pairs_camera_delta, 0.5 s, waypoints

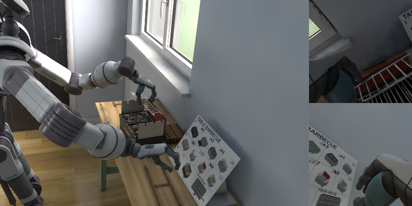R 83 288 1451, 65 74 18, 73 -54 -41, 19, tips 22 38 153, 30 78 154, 6 78 154. L -50 -11 1874, -5 89 45, -89 16 -43, 46, tips 21 -22 153, 30 -88 155, 6 -88 154. Base. Camera 1053, 7 -90 -43

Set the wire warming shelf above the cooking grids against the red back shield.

R: position x=+0 y=-1 z=+0 rotation rx=+0.1 ry=+0.0 rz=-0.1 thumb thumb_x=+0 thumb_y=+0 thumb_z=+0 index index_x=+0 index_y=+0 index_z=+0 | L: position x=+14 y=+31 z=-26 rotation rx=-1.0 ry=+3.4 rz=+1.6 grip=-15 thumb thumb_x=+1 thumb_y=-9 thumb_z=-1 index index_x=+0 index_y=+6 index_z=-1 middle middle_x=+0 middle_y=+3 middle_z=-1 | base forward=+0 left=+0 turn_left=+0.0
